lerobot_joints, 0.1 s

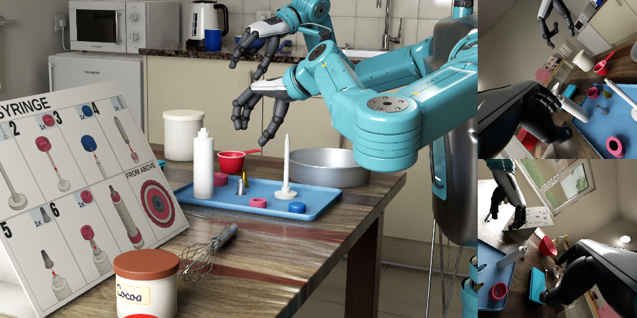R joints 76 28 -33 119 52 -84 8, 575 -83 257, 42 13 -90, 57 73 37, 41, tips 16 9 125, 15 85 125, 6 44 74. L joints 79 57 -62 137 40 -64 44, 526 136 160, 39 -10 -92, -75 55 -38, 44, tips 15 -17 124, 21 -76 125, 4 -77 125. Torso joints 168. Base. Camera 332 1497 429, 16 -96 -23, -99 -16 1
{"right_j1.pos": 76.5, "right_j2.pos": 28.2, "right_j3.pos": -33.1, "right_j4.pos": 118.6, "right_j5.pos": 52.3, "right_j6.pos": -83.6, "right_j7.pos": 7.8, "right_grip.pos": 42, "right_thumb_x.pos": 15.5, "right_thumb_y.pos": 8.9, "right_thumb_z.pos": 124.5, "right_index_x.pos": 14.9, "right_index_y.pos": 85.3, "right_index_z.pos": 125.1, "right_middle_x.pos": 6.1, "right_middle_y.pos": 43.7, "right_middle_z.pos": 74.0, "left_j1.pos": 79.4, "left_j2.pos": 57.1, "left_j3.pos": -61.6, "left_j4.pos": 137.1, "left_j5.pos": 39.7, "left_j6.pos": -64.0, "left_j7.pos": 43.8, "left_grip.pos": 46, "left_thumb_x.pos": 15.0, "left_thumb_y.pos": -17.3, "left_thumb_z.pos": 124.4, "left_index_x.pos": 21.1, "left_index_y.pos": -76.2, "left_index_z.pos": 125.4, "left_middle_x.pos": 4.1, "left_middle_y.pos": -76.5, "left_middle_z.pos": 125.1, "t1.pos": 167.8, "forward.pos": 0.0, "left.pos": 0.0, "turn_left.pos": 0.0}

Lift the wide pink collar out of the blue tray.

{"right_j1.pos": 75.9, "right_j2.pos": 28.1, "right_j3.pos": -33.4, "right_j4.pos": 118.3, "right_j5.pos": 52.0, "right_j6.pos": -83.0, "right_j7.pos": 7.5, "right_grip.pos": 42, "right_thumb_x.pos": 15.6, "right_thumb_y.pos": 8.7, "right_thumb_z.pos": 124.5, "right_index_x.pos": 15.6, "right_index_y.pos": 84.8, "right_index_z.pos": 125.5, "right_middle_x.pos": 6.1, "right_middle_y.pos": 43.7, "right_middle_z.pos": 74.8, "left_j1.pos": 79.4, "left_j2.pos": 57.1, "left_j3.pos": -61.6, "left_j4.pos": 137.1, "left_j5.pos": 39.8, "left_j6.pos": -64.0, "left_j7.pos": 43.7, "left_grip.pos": 45, "left_thumb_x.pos": 15.1, "left_thumb_y.pos": -17.3, "left_thumb_z.pos": 124.5, "left_index_x.pos": 21.1, "left_index_y.pos": -76.4, "left_index_z.pos": 124.6, "left_middle_x.pos": 4.1, "left_middle_y.pos": -75.7, "left_middle_z.pos": 125.3, "t1.pos": 167.9, "forward.pos": 0.0, "left.pos": -0.1, "turn_left.pos": 0.0}
